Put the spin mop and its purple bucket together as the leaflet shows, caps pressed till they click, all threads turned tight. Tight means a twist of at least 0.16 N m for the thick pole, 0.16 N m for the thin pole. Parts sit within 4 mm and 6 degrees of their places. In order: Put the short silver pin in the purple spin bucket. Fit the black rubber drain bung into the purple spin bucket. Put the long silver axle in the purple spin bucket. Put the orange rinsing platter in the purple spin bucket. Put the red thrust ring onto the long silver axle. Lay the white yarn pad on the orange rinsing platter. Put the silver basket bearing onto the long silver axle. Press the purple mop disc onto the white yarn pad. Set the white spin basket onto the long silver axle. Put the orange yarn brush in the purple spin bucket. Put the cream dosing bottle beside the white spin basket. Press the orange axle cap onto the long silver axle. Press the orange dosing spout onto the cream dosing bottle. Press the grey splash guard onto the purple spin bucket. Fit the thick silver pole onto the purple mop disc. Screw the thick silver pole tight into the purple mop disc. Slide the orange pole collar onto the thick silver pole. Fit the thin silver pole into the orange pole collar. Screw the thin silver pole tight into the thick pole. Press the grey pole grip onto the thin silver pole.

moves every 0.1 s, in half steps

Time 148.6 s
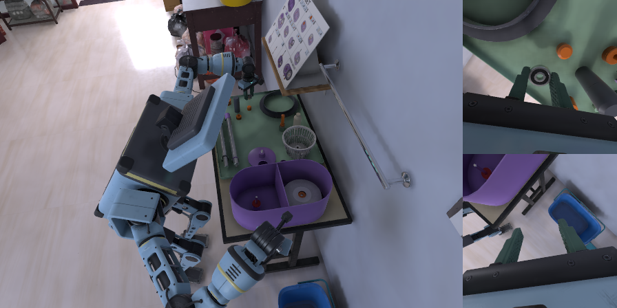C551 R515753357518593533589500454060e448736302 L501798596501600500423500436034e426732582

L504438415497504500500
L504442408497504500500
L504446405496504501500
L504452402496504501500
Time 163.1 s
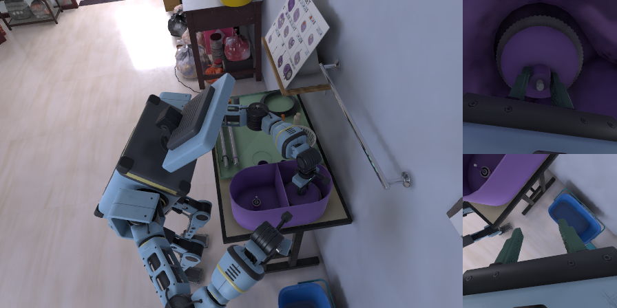C551 R515752357518593533589500454060e448736302 L552790431501600499424500435034e507738494

L500532500
hold
L498532501
hold
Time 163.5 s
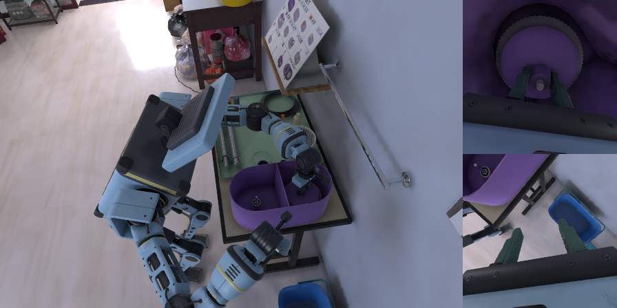C551 R515753357518593533589500454060e448736302 L552790431502600499424500435034e507739494

hold
L498516501
L498502501503500503514
L498500501
L500496500
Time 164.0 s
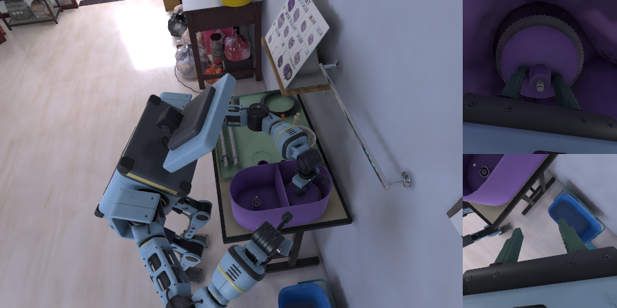C551 R515753357517593533589500454060e448736302 L552790431500600500424500435048e507739494

hold
L500492500
L500466500e502476499
L500436503499498498500e501462507
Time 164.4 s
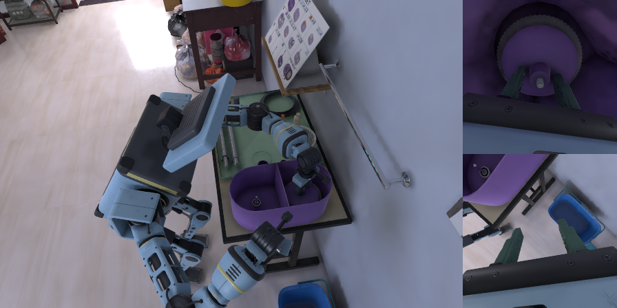C551 R515753357517593533589500454060e448736302 L552787431500600500424500435048e507736494

L499418514494490490500e501460536
L496418529490484482476e499464567
L494424549488480479500e494470592
L489434564486476478500e489476601
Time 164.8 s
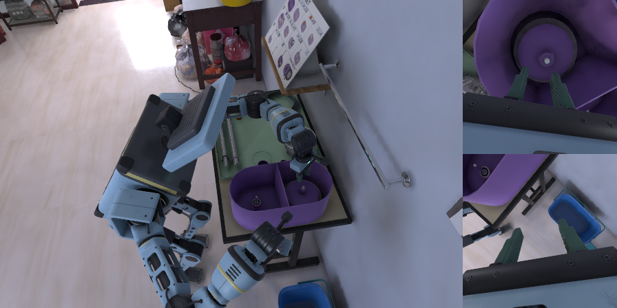C551 R515753357518593533589500454060e447736302 L551769437512599494431504427029e507728507

L485446578488474479500e479484609
L484460587488474479500e472492607
L484484592489474481500e464502609
L485504594490474482500
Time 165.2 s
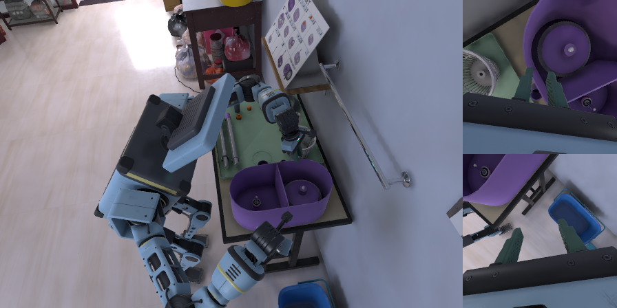C551 R515753357518593533589500454060e447736302 L547761455530595489448506415024e501726530

L491526594490472485500
L497542589488470486500
L503554584488470486500
L509562576490472488500
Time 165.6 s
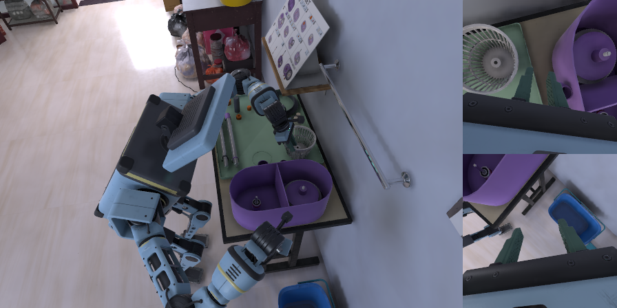C551 R515753357518593533589500454060e447736302 L546769475544589489469503405024e490733550

L512558561491478492500
L512550545493486495500
L508528525
L504510507
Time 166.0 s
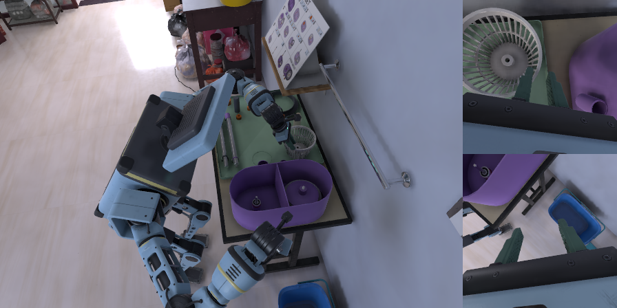C551 R515753357518593533589500454060e447736302 L549779485549587490480500402024e483739557

hold
hold
L513520497e508500491
L526538494
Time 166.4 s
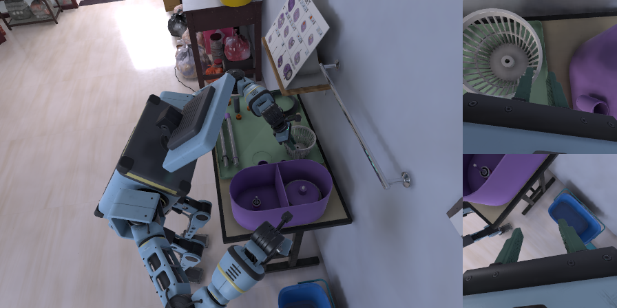C551 R515753357518593533589500454060e447736302 L550781485549587490480500402024e484739557

L525538495
L516526497
L507512499
hold
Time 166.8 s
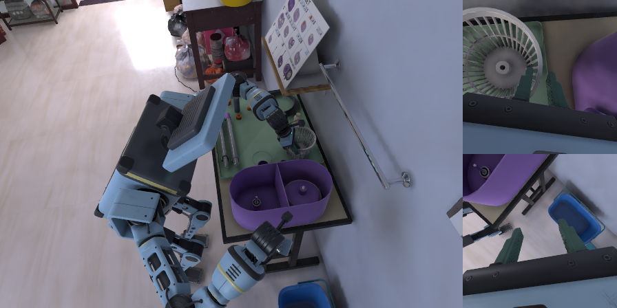C551 R515753357517593533589500454060e447736302 L554787484549587490480500402024e486741555

hold
L500500500500498500476
hold
hold
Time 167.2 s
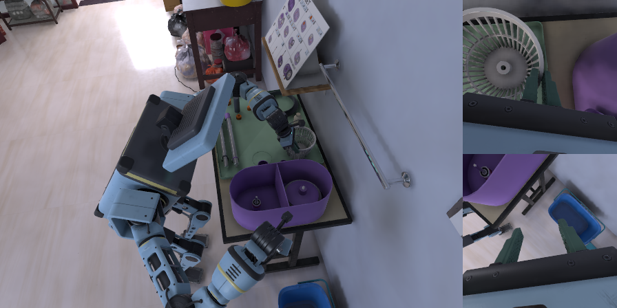C551 R515753357518593533589500454060e447736302 L554787484549587490480500402007e486741555

hold
hold
hold
L492466499
L483432499500502500500
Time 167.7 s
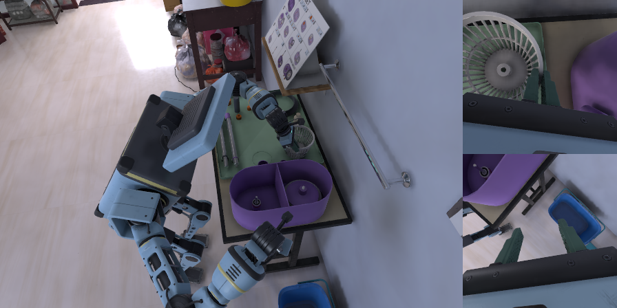C551 R515753357517593533589500454060e447736302 L553782484549587490480500402007e486740555

L466412494502508496500
L450410487502518493500e484460519
L444408480504526492500
L445410468504532492500
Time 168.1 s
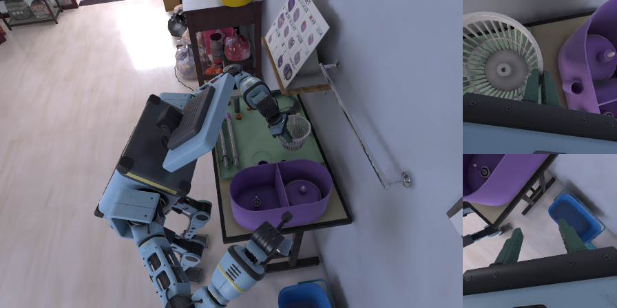C551 R515753357517593533589500454060e447736302 L542763480551585484466503406006e483732558

L449414454504534492500
L454416445502534493500
L455420434500534494500
L455424428500534494500e524460464
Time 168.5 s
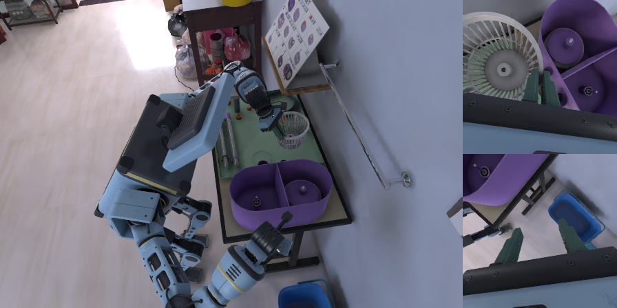C551 R515753357517593533589500454060e447736302 L531745468549582472444506418006e486726555

L453434422500534497500e528458458
L449444415500534500500
L444458411498532501500
L438470411500530503500
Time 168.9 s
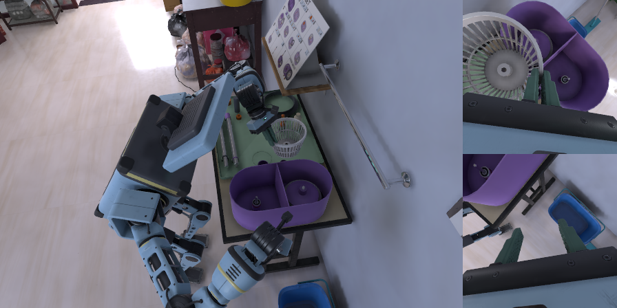C551 R515753357517593533589500454060e448736302 L520734449541582461425505434006e493718544

L434482412501530504500
L429496413502530506500e530480433
L425512417502530509500e526484434
L423524421502530509500
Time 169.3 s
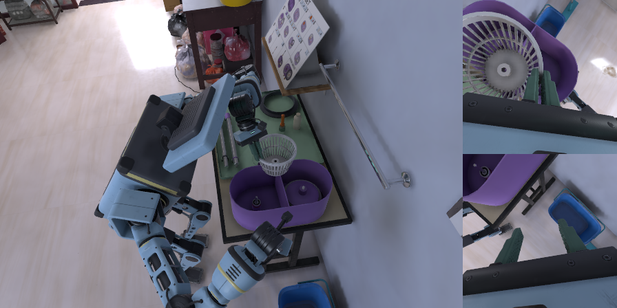C551 R515753357517593533589500454060e448736302 L504734430526585454412502453006e499714529

L425542433504522507500
L428558443502514506500
L437572456501508502500
L446582470
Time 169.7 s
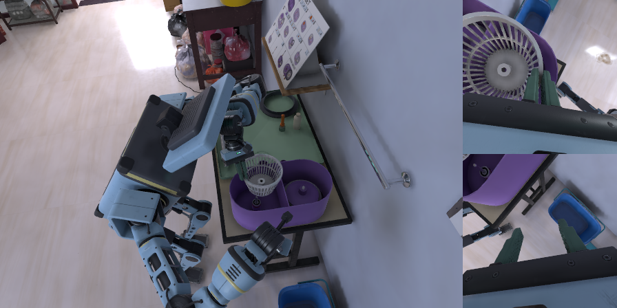C551 R515753357517593533589500454060e448736302 L489748419519587454408500461006e504717516

L460580484
L475568492
L490540498
hold
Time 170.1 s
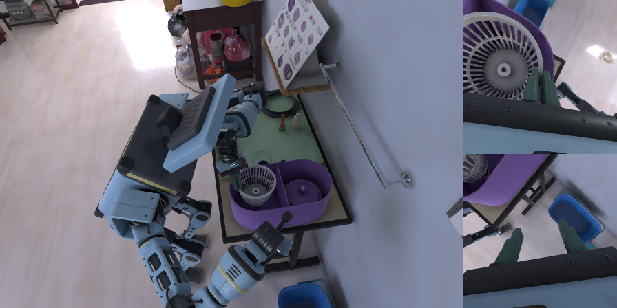C551 R515753357517593533589500454060e448736302 L485760417519587454408500461006e506724512

hold
L500498500
L500500500
L502506496502500499500
L504512492503500497500
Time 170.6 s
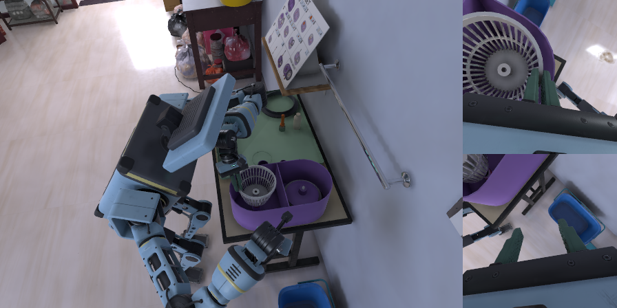C551 R515753357518593533589500454060e448736302 L485761416520587454408501461006e506724511

L505514493
L502514496e500500497
L500514500
L500512500
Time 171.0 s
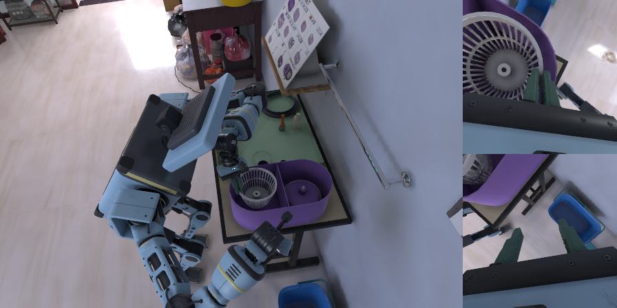C551 R515753357517593533589500454060e447736302 L485764416520587455408501461006e506724510

L500508500502500499500
hold
hold
hold
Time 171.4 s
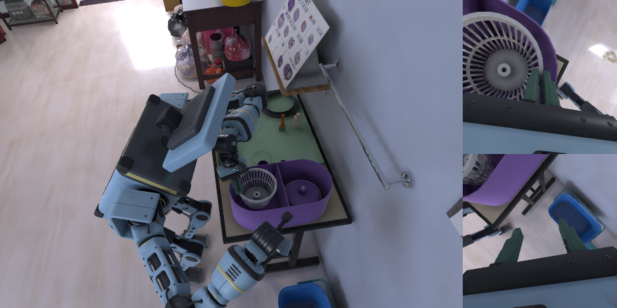C551 R515753357517593533589500454060e447736302 L485765416520587455408502461006e506725510

L500526500
L500548500
L500548500
L500534500
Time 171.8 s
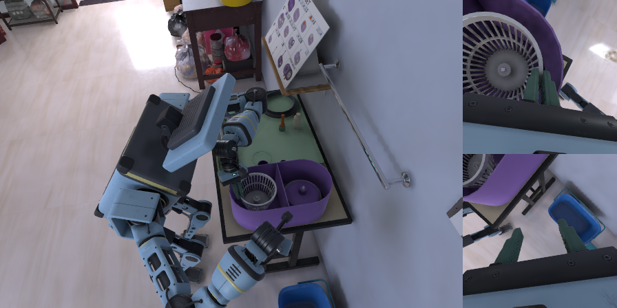C551 R515753357517593533589500454060e447736302 L486774416520587455408502461006e507730510

L500518500
hold
hold
hold
L502502499498500501517
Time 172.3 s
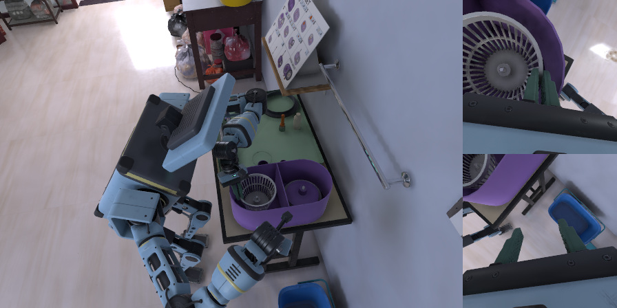C551 R515753357518593533589500454060e447736302 L485775416521587455408502461006e507731510

hold
hold
hold
L499486511
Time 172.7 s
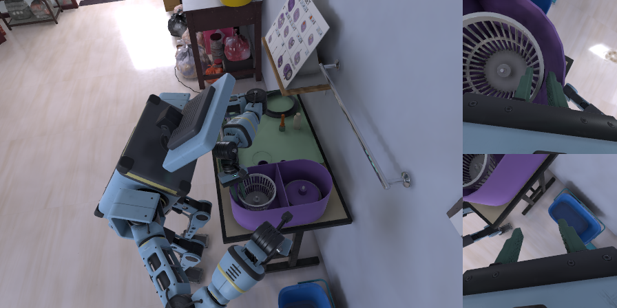C551 R515753357517593533589500454060e447736302 L486775415520587455408502461023e507732510

L499460527501498502500
L510442546504494502500
L530438564510484502500e485450557
L543444576512478505508e479452568
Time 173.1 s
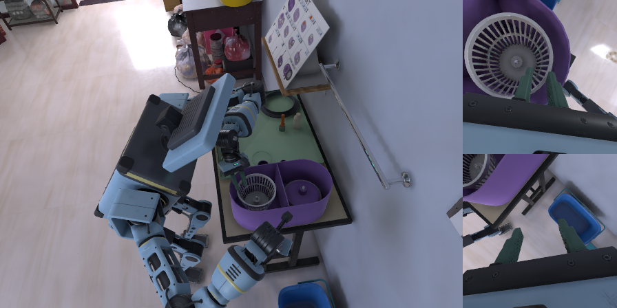C551 R515753357518593533589500454060e447736302 L488764425522588459410502456023e505725519

L550450584511474507500
L551460588510474505500
L550470591510474505500
L550478594507474505500
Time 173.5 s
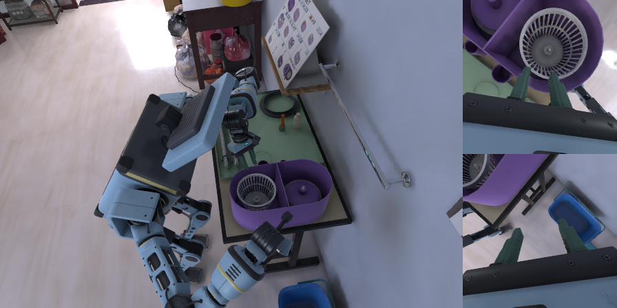C551 R515753357517593533589500454060e447736302 L499755444525592470420502440031e498720535

L551490595505474503500
L550502597504474502500
L547510596501474502500e446512572
L547516596501474502500
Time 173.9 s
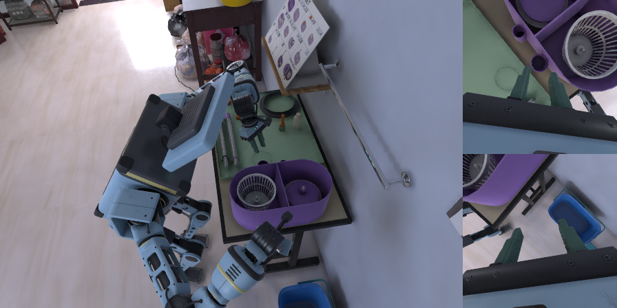C551 R515753357518593533589500454060e447736302 L510755465528593477434501425031e487722552

L544520596500474500500
L543524597500474497500
L540526597499474496500
L536528598499472496500
